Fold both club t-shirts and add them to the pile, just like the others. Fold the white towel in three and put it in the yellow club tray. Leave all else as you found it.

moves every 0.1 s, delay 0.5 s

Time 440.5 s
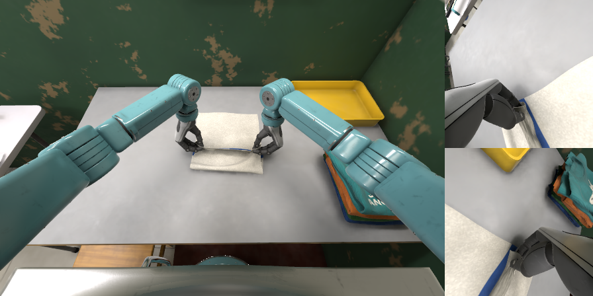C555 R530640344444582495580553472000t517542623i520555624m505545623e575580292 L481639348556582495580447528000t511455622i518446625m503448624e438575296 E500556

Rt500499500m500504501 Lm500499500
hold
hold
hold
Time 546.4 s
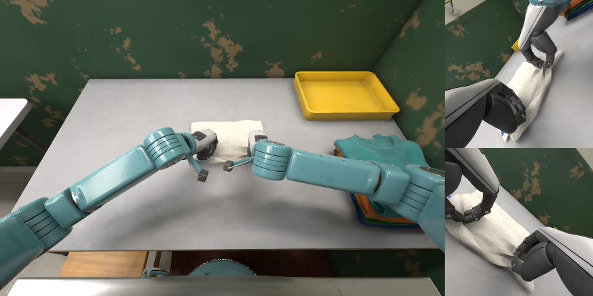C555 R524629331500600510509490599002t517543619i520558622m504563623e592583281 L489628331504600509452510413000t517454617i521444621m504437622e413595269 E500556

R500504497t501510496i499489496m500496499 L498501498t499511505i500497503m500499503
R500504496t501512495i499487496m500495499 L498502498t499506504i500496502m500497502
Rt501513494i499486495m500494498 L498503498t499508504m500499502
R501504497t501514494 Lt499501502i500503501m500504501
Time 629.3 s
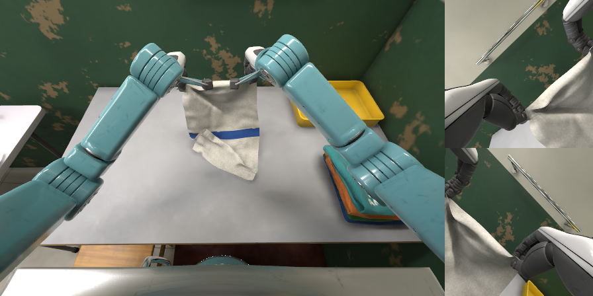C555 R521588371500595532489468594000t516543622i521557624m505557624e576581291 L473589366499595532512531406000t514458623i517444625m505446624e427587286 E500556

R501476502506502501500 L501476506506502500500
R501476502506502501500 L501476506506502501500
R500476503506502501500 L502477507506502501500
R500477504506501500500 L502476508506501501500
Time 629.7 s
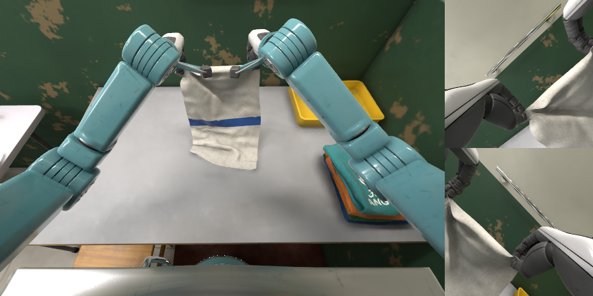C555 R521577372500592540492460591000t516543622i521557624m505557624e576579293 L473578369499592540508540409000t514458623i517444625m505446624e426583289 E500556

R501477505505501500500 L501476508505501501500
R501477505505501501500 L501477508505501501500
R501479505505502501500 L500480508505501500500
R501481505505501501500 L500481507505501500500
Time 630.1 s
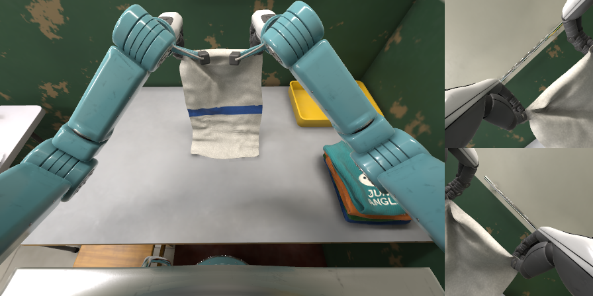C555 R522567373500588548495452588000t516544622i521557624m505557624e576576295 L474567372499588548504548412000t514458623i517444625m505446624e426580292 E500556

R501484505504501501500 L501484506504501501500
R501488504503501500500 L501488504503501501500
R501492502502500500500 L501493503502501500500
R500495501502500500500 L500495502
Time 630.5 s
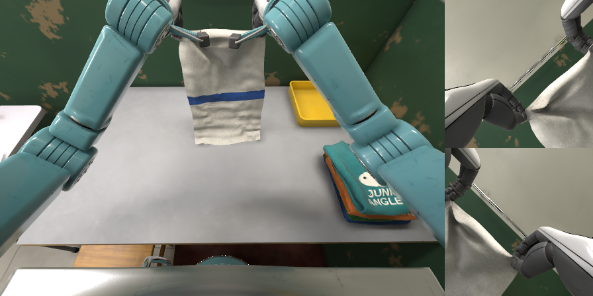C555 R522557376500584555497445584000t516544621i521558624m505557624e575572297 L474557375499584555502555416000t514458623i517444625m505446624e427575295 E500556

L500498501501500500500
L500499500
hold
hold
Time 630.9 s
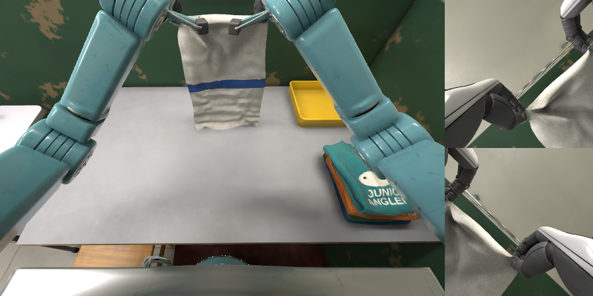C556 R523551378500581559499441581000t516544621i521558624m505557624e573570299 L475551378499581559501559419000t515458623i517444625m505446624e428572297 E500556

hold
hold
hold
hold
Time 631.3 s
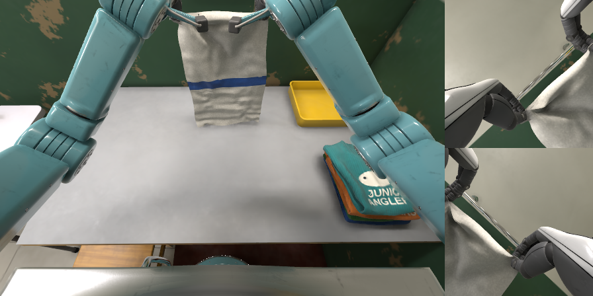C555 R523550378500580560499440580000t516544621i521558624m505557624e573570299 L475550378499580560501560420000t515458623i517444625m505446624e428572297 E500556

hold
hold
hold
hold
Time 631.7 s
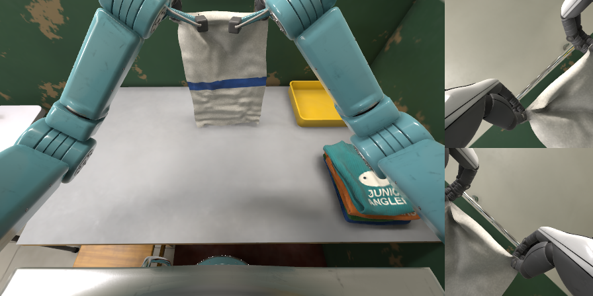C555 R523550378500580560499440580000t516544621i521558624m505557624e573570299 L475550378499580560501560420000t515458623i517444625m505446624e428572297 E500556

hold
hold
hold
hold
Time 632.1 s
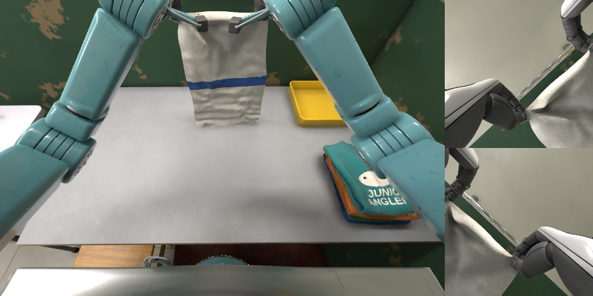C555 R523550378500580560499440580000t516544621i521558624m505557624e574570299 L475550378499580560501560420000t515458623i517444625m505446624e428572297 E500556

hold
hold
R500499501 L500500501
R500499502 L500499501
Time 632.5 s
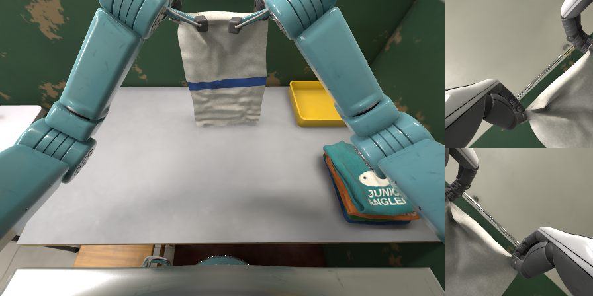C555 R523550378500580560499440580000t516544621i521558624m505557624e574570299 L475550378499580560501560420000t515458623i517444625m505446624e428572297 E500556

R500498503 L500497502
R501497504 L500496504501500500500
R501495506501500501500 L501495506502500500500
R500494508502500501500 L501494507
R500493510 L500493509502500500500
R501493511502500500500e500492504 L500493511503501500500
R500493511503500500500e500493503 L500494511
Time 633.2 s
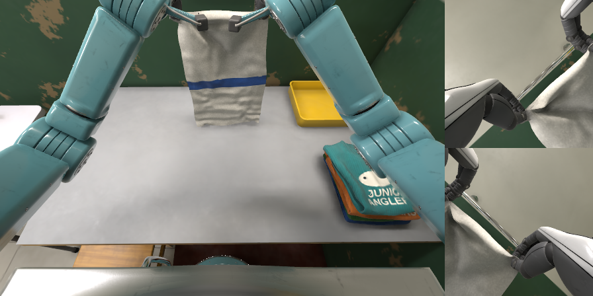C555 R523549379500580560499440580000t516544621i521558624m505557624e573569299 L475549379499580560501560420000t515458623i517444625m505446624e428571297 E500556

R500496509e499496502 L500496508502500500500
R500504499e501503499 L500504498501500500500e496501499
R500513488499500500500 L500513488499500500500
R500516483497500500500 L499516484497500500500
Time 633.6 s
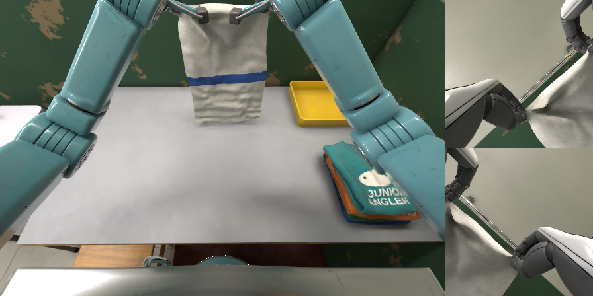C555 R523546383500579562500438579000t516544621i521558624m505557624e573566301 L475546383499578562501562422000t515458623i517444625m505446624e429569299 E500556

R500514483496500500500 L500514484496500500500
R500514484496500500500 L500514484496500500500
R500514484496500500500 L500514483496500500500
R500513484496500500500 L500514484496500500500
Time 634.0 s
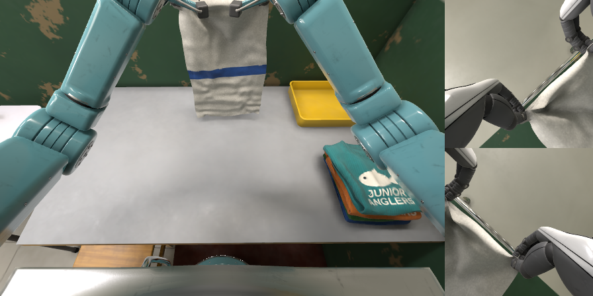C556 R523546385500577563500437577000t516544621i521558624m505557624e573566301 L475546384500577564500564423000t515458622i517444625m505446624e429569299 E500556

R500514484496500500500 L500514484496500500500
R500515484496500500500 L500515484496500500500
R500515484496501500500 L500514485496500500500
R500514485496501500500 L500514485496499500500
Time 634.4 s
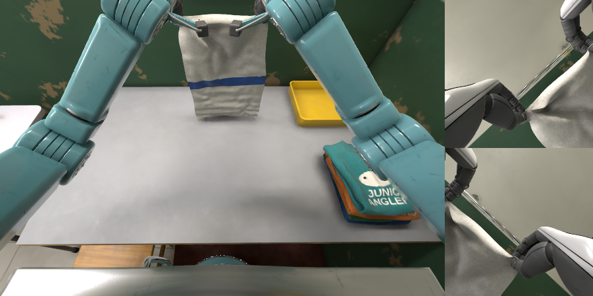C556 R523552378500580560500440580000t516544621i521558624m505557624e574571298 L475552377500580560500560420000t515458622i517444625m505446624e427573296 E500556

R500515485496500500500 L500515485496499500500
R500515485497500500500 L500516485496500500500
R500516486497500500500e505506494 L500515485496500500500
R500516486496500500500 L500515486497500501500
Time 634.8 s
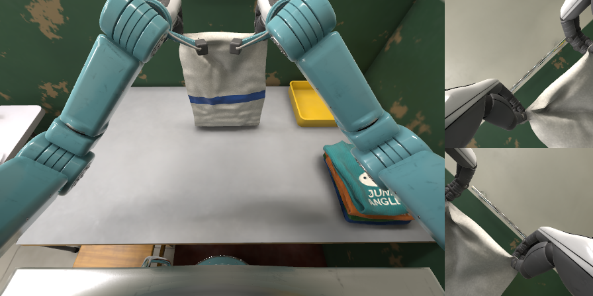C556 R523559370499583555499445583000t516544621i521558624m505557624e576575295 L475558370500583555500555417000t515458623i517444625m505446624e425577293 E500556

R500515485496500500500 L500516486497500501500
R500515485496500500500 L500516485496500500500
R500516486496500500500 L500516485496500500500e495506493
R500516486496500500500 L500515486496500500500
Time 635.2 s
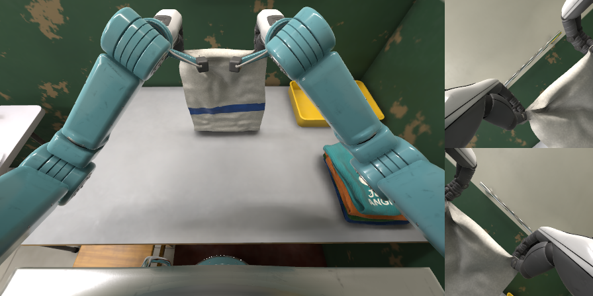C556 R523565364500586551500449586000t516544621i521558624m505557624e577579292 L475565363500586551501551414000t515458623i517444625m505446624e425581290 E500556

R500516486496500500500 L500516486496500500500
R500515485496500500500 L500516486496500500500
R499515485496500500500 L500516485496500500500
R499516486496500500500 L500515485496500500500
